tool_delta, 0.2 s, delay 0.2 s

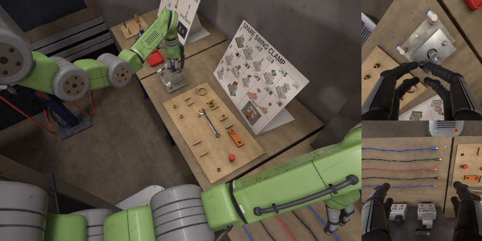R 233 548 118, 0 100 0, -46 0 89, 126, tips 18 -74 147, 18 74 147, -18 74 147, -18 -74 147. L -114 716 780, 0 100 0, 32 0 95, 14, tips 18 15 146, 18 -15 146, -18 -12 145, -18 13 145. Base. Camera 817, -11 83 54, 99 14 0

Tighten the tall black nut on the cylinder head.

R500500500500500500500 L502494500500500541486t500490496i500514494m500514495r500487496 B500500500
